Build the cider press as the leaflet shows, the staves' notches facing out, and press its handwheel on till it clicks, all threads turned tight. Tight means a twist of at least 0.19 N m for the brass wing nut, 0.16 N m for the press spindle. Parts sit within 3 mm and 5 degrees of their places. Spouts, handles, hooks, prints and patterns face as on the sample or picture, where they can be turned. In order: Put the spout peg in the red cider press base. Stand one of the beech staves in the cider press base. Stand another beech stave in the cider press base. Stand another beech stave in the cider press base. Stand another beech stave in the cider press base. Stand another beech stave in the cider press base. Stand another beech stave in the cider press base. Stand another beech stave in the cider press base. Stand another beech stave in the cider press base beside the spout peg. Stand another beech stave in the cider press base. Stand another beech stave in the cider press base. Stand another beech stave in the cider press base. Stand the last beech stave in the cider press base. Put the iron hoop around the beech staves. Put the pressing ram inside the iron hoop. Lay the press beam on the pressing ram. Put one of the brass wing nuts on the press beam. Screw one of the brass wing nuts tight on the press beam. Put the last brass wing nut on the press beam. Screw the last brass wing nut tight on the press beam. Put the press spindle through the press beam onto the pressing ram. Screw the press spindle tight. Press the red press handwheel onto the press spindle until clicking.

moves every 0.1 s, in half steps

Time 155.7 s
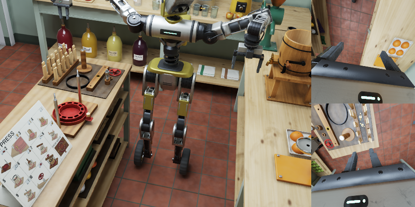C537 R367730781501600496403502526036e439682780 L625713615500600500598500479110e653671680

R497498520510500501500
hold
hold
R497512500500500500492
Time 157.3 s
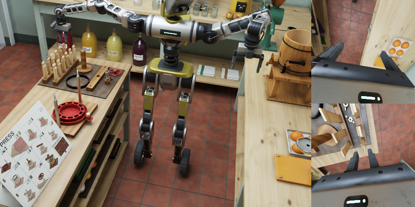C537 R360775787500600500403500526028e430705778 L625713615500600500598500479110e653672680

hold
R500500500
hold
hold
R499508499
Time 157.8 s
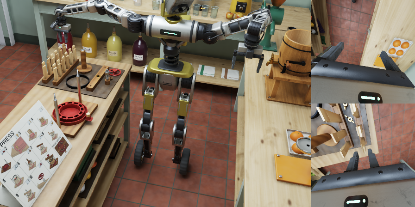C537 R360776787500600500403500526028e430705778 L625713615500600500598500479110e653672680

R499518499
R499536499
R500550500
R499556499
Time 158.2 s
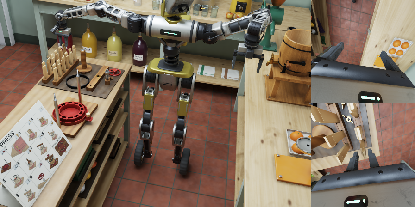C537 R360783786500600500403500526028e429709777 L625713615500600500598500479110e653672680

R500554500
R500540500
R500524500
R500512500
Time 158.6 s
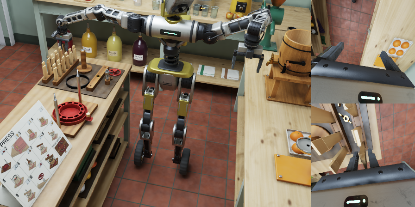C537 R360792786500600500403500526028e427714775 L625713615500600500598500479110e653672680

hold
hold
R500500500501500499472
hold
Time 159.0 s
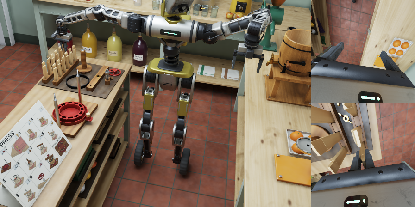C537 R360793786500600500403500526013e427715774 L625713615500600500598500479110e653672680

hold
hold
R500498500
R500486500
R500470500
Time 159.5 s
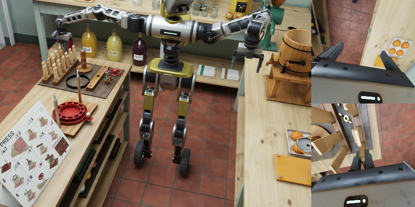C537 R360791786500600500403500526013e427714775 L625713615500600500598500479110e653672680

R500448500
R501428501499502501500
R503408500500512500500
R506398497500520500500e518446516
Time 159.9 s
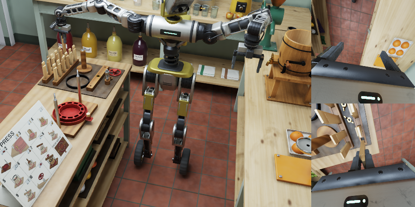C537 R360777786500600500404500530013e429705777 L625713615500600500598500479110e653672680

R518396487500526500500e528442523
R534400480499530499500
R550412465499534499500
R559428449499536501500
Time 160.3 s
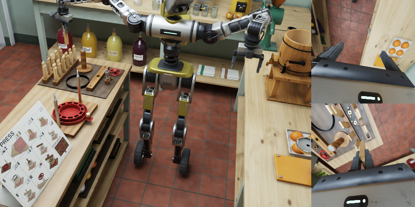C537 R366755782500600501413500549013e438691783 L625713615500600500598500479110e653671680

R564448434499536501500
R564466422499536499500
R557488410499536499500
R547508402499536499500e510474493
